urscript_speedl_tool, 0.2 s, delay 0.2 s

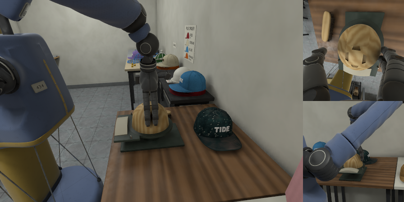R -20 316 614, -2 98 19, 11 19 -98, 152, tips 0 -90 177, 15 88 178, -15 89 178. Base. Camera 469, -1 42 91, 100 3 0

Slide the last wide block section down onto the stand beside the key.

speedl(in_tool([-0.002, 0.009, 0.045, 0.00, 0.00, 0.00]), a=5)
rq_move(0)
set_thumb([0.000, 0.000, 0.000])
set_index([0.000, 0.000, 0.000])
set_middle([0.000, 0.000, 0.000])
set_base([0.000, 0.000, 0.00])
